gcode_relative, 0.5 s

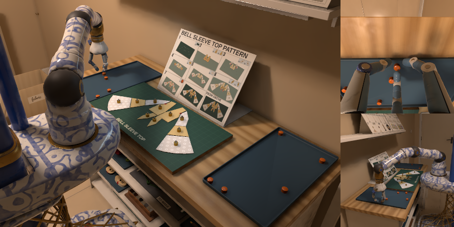R 448 516 37, 2 0 -100, 87 -50 1, 29, tips 0 -22 147, 20 11 147, -19 11 146. Base. Camera -207 -798 693, 54 63 -55, 76 -65 0

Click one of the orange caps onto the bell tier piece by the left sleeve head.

G91 G1 X0.0 Y-22.2 Z12.4 A0.0 B0.0 C0.0 S28.9
